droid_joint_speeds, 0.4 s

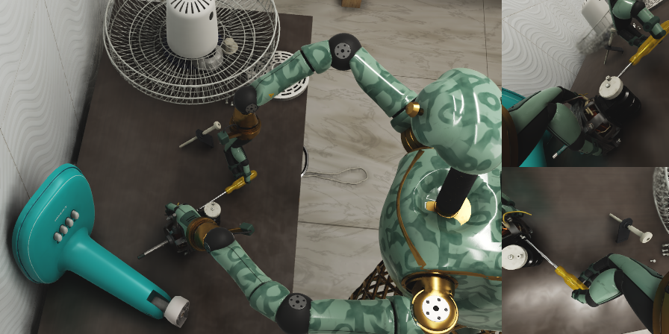R joints 116 39 42 83 129 57 -106, 424 -170 50, -37 63 -68, 52 -47 -72, 10, tips 14 26 105, 19 49 106, 4 49 105. L joints 92 10 73 62 92 29 -171, 531 -36 49, 13 -11 -99, -68 72 -17, 71, tips 4 1 104, 19 -84 106, 4 -81 105. Torso joints 568. Camera 373 714 1615, 2 -50 -86, -100 -9 3

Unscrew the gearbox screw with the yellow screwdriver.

[-0.67, -0.14, 0.40, -1.14, 0.70, 0.82, -0.74, 0.99, 0.000, 0.000, 0.000, 0.000, 0.000, 0.000, 0.000, 0.000, 0.000, 0.00, 0.00, 0.00, 0.00, 0.00, 0.00, 0.00, 0.31, 0.000, 0.000, 0.000, 0.000, 0.000, 0.000, 0.000, 0.000, 0.000, 0.000]
